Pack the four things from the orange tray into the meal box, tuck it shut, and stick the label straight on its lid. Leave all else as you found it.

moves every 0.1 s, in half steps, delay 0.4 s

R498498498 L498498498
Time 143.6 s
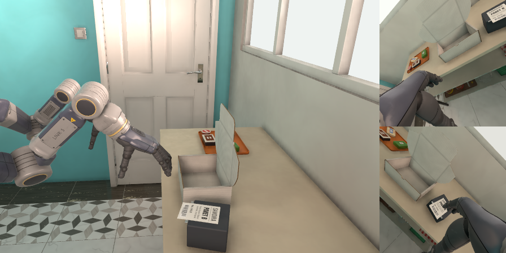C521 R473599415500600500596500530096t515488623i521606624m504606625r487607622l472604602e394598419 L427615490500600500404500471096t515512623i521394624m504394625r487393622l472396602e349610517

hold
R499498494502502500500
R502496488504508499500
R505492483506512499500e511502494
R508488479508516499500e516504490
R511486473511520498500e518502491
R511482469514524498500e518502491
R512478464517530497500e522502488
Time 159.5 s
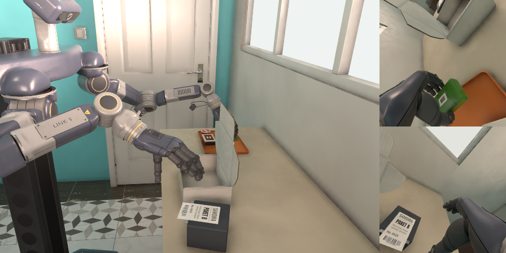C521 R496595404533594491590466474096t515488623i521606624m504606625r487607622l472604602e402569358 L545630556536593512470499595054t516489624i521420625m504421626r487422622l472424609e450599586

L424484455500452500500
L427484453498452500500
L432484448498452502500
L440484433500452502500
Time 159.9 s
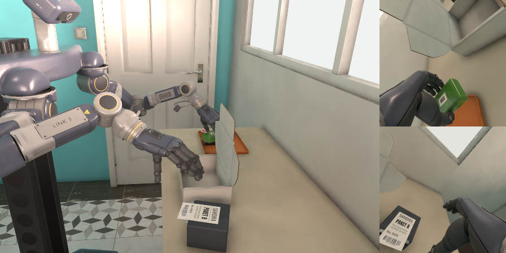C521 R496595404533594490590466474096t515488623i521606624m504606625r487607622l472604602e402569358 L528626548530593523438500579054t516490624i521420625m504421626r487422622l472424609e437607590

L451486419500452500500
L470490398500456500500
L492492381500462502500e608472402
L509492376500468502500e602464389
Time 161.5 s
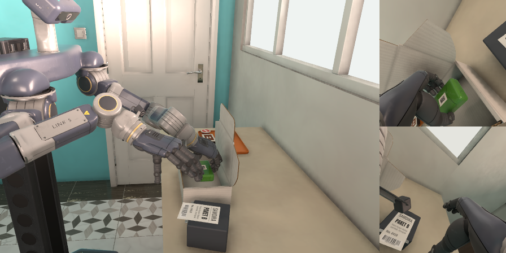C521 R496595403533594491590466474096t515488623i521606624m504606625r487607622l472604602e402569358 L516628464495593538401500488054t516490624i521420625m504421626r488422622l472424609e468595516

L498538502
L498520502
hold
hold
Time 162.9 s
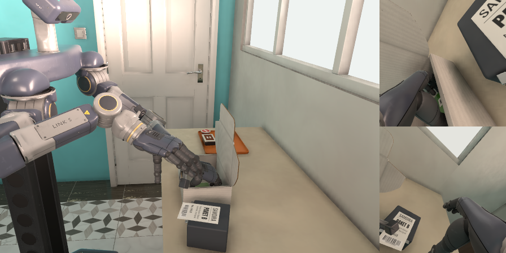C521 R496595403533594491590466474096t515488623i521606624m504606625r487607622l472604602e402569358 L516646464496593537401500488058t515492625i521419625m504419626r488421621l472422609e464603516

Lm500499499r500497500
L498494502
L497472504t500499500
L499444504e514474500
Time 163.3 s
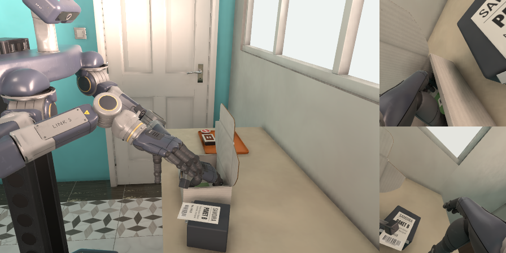C521 R496595403533594491590466474096t515488623i521606624m504606625r487607622l472604602e402569358 L516646464496593537401500488074t515498625i522410625m504409626r488410622l472408608e464603516

L500422502e519462497
L497412506e519462497
L494414523500502500500e520472515
L490424545500506500500
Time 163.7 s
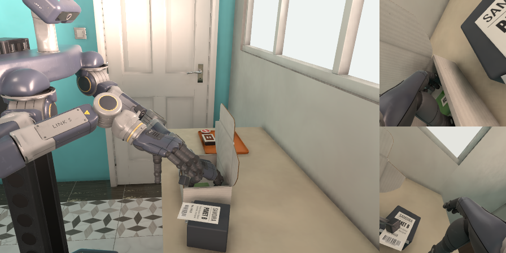C521 R496595403533594491590466474096t515488623i521606624m504606625r487607622l472604602e402569358 L516642464496593537401500488074t515498625i522409625m504409625r488408622l472408608e465602516

L486456581500510500500
L481490612500514500500
L479506626502516502500e485542623
L477506626502516502500e474536621
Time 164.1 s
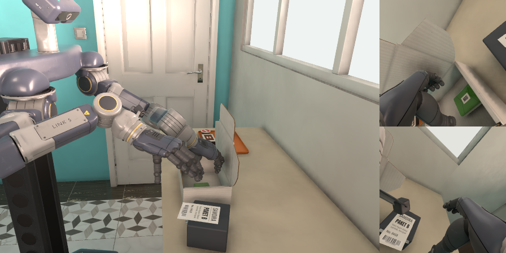C521 R496595403533594491590466474096t515488623i521606624m504606625r487607622l472604602e402569358 L516624467497593537401501489074t515498625i522409625m504409625r488408622l472408608e469595518

L478506622500516500500e460536619
L478506622500516500500e446534615
L483506623502516500500e435530611
L491506624502516500500e424526603
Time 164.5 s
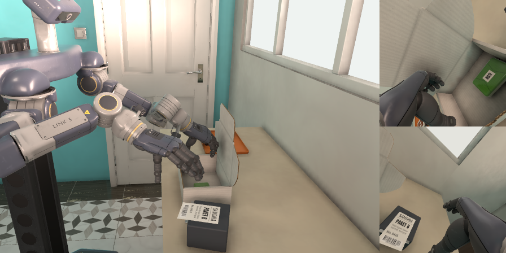C521 R496595404533594491590466474096t515488623i521606624m504606625r487607622l472604602e402569358 L513621492500593537400500500074t515498625i522409625m504409625r488408622l472408608e469601540

L506506625500516502500e418520592
L520506623500518502500e418512578
L537506618500516500500e431504561
L552506612500516498500e449494548
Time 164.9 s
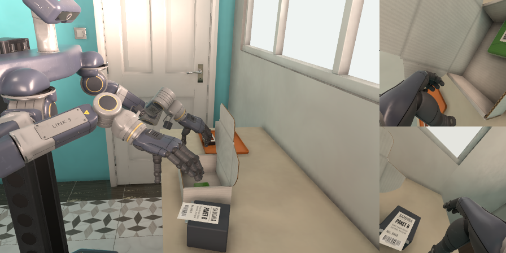C521 R496595403533594491590466474096t515488623i521606624m504606625r487607622l472604602e402569358 L509623519506593537401501513074t515498625i522409625m504409625r488408622l472408608e457609566

L563506608500516500500
L567504607500516500500
L568504605500516498500
L568506603500516498500
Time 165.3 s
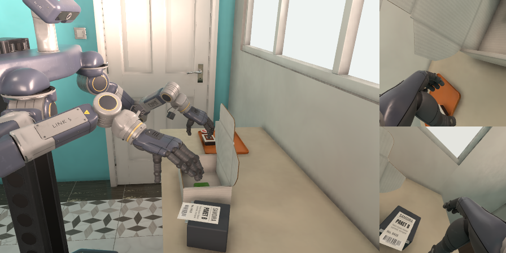C521 R496595404533594491590466474096t515488623i521606624m504606625r487607622l472604602e402569358 L516624545510593536404500526074t515498625i522409625m504409625r488408622l472408608e440612583

L566506602502516498500e515464517
L566504600502516498500
L563504594500514498500
L557504583500514500500
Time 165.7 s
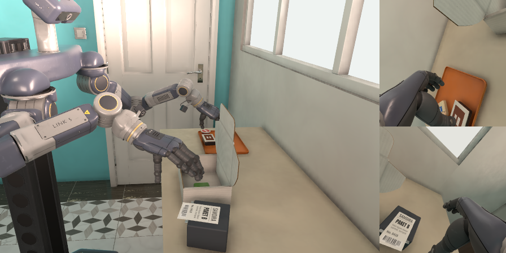C521 R496595404533594491590466474096t515488623i521606624m504606625r487607622l472604602e402570358 L531626568514593534408500538074t515498625i522409625m504409625r488408622l472408608e435608590

L542502562500510500500
L528502539500508498500
L513500518
hold
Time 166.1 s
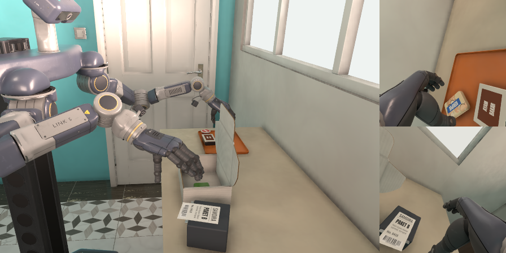C521 R496595404533594490590466474096t515488623i521606624m504606625r487607622l472604602e402569358 L546627590518593533412500548074t515498625i522409625m504409625r488408622l472408608e440600593

hold
hold
hold
hold
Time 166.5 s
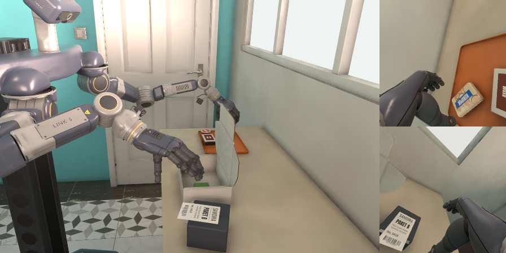C521 R496595404533594491590466474096t515488623i521606624m504606625r487607622l472604602e402569358 L552628598520593532415500553074t515498625i522409625m504409625r488408622l472408608e445595592

L500520500
L500540500500498500500
L500550500500496500500
L500552502e499514492
L498550500
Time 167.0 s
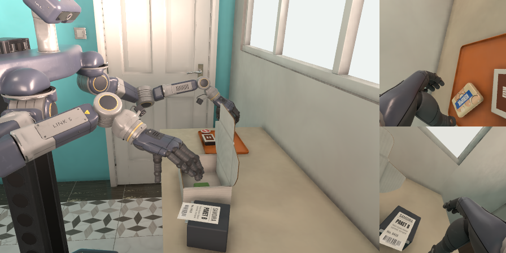C521 R496595404533594490590466474096t515488623i521606624m504606625r487607622l472604602e402569358 L552628598520593532415500553074t515498625i522409625m504409625r488408622l472408608e445595592

L498544500
L498536500
L498528500
L498516500
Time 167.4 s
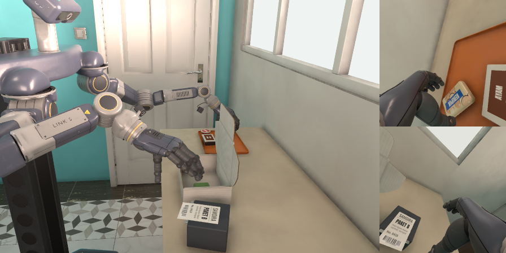C521 R496595404533594490590466474096t515488623i521606624m504606625r487607622l472604602e402569358 L552640598519593532414500551074t515498625i522409625m504409625r488408622l472408608e445599590

L498504500
hold
Li499500500
Lt500497500i500505500m500504500r500504500l500505501
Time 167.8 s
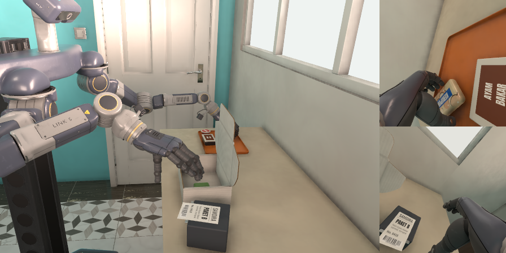C521 R496595404533594491590466474096t515488623i521606624m504606625r487607622l472604602e402569358 L552648598519593532414500551074t515498625i521409625m504409625r488408622l472408608e445602588

Lm500505500l500506501
Lt500496500i500505500m500505500r500504500l500504500
Lt500497500i500506500m500505500r500504500l500500499
Lt500496500m500505500r500505500l499497498
Li500505500m500505500l499497498
Lt500496500i500505500m500505500r500505500l499497498
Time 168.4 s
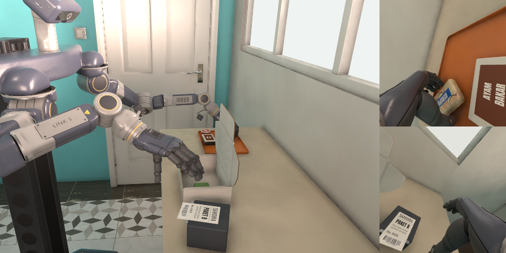C521 R496595404533594491590466474096t515488623i521606624m504606625r487607622l472604602e402569358 L552648598520593532414500551069t515496625i521412625m504412625r488411622l473415610e445603587

Lt500496500i500505500m500505500r500505500l499497498
Lt500496500i500505500m500505500r499505500l499492498
Lt500501500i500505500m500499500r499505500
Lt500497500i500501500m499500500r500505500
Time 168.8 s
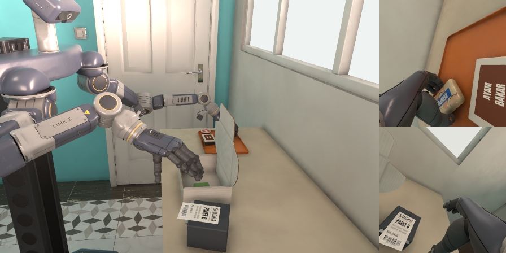C521 R496595404533594491590466474096t515488623i521606624m504606625r487607622l472604602e402569358 L552648598520593532414500551059t515492625i521417625m504418625r488416622l473418611e445603587

Lt500491500i500502500m500501500
L498494500t500489500i500502500m500502500r500501500
L498472500t500490499i500503499m500503499
L498446500i500505499r500502499
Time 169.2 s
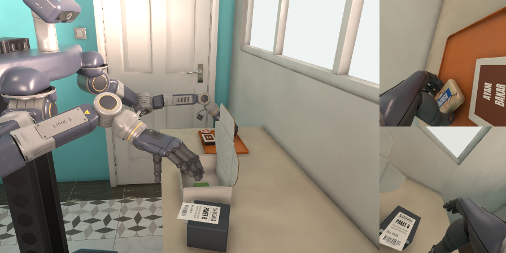C521 R496595404533594491590466474096t515488623i521606624m504606625r487607622l472604602e402569358 L552647598520593532414500551055t515491625i521421625m504421625r487422622l473412610e445603587

L490426488500496500500
L479422470500492500500e488484520
L459442440500488500500i500504500e475502518
L440470411500482502500
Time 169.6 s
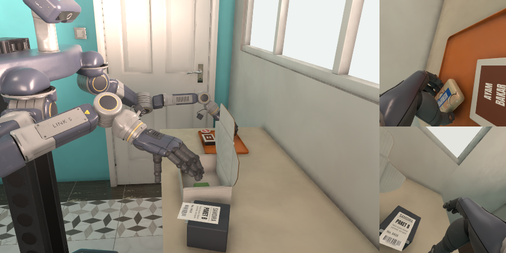C521 R496595404533594491590466474096t515488623i521606624m504606625r487607622l472604602e402569358 L552645598519593532414500551053t515489625i521421625m504421625r487422622l472410609e445602588

L432482397500478502500
L432484395500476500500
L432486395500476500500
L430486395500478502500e507518481
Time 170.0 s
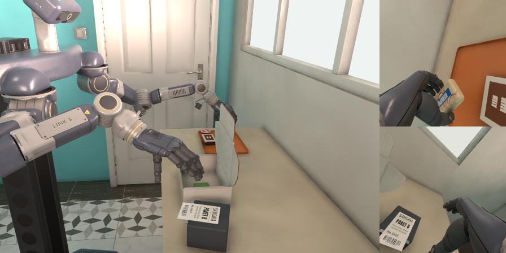C521 R496595404533594491590466474096t515488623i521606624m504606625r487607622l472604602e402569358 L547630591518593533411500546052t515489624i521422625m504422625r487423622l472410609e441600592

L430486395500478502500e520512477
L432484395500478502500e534510469
L435486394500478502500e545506459
L439488390500478502500e558500447
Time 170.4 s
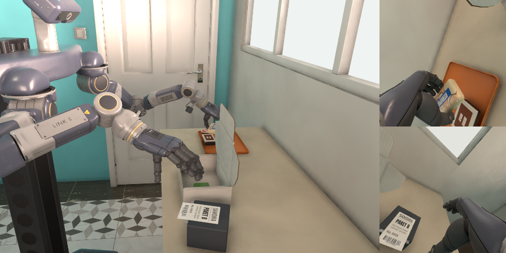C521 R496595404533594490590466474096t515488623i521606624m504606625r487607622l472604602e402569358 L532627568512592536405501530052t516489624i521422625m504422625r487423621l472410609e437608590

L450488384500480502500e572492433
L466490379500482502500e579486418
L484492376500486502500t498492499e577480405
L498494376500488502500e570476396
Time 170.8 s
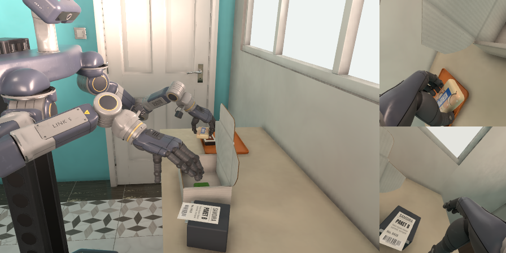C521 R496595404533594490590466474096t515488623i521606624m504606625r487607622l472604602e402569358 L517623545506593537401501513052t516489624i521422625m504422625r487423621l472410609e442610583

L508496378500490500500e559474392
L515496377500494500500e547470390
L517496377500494500500e535466388
L518498379498494500500e523466386
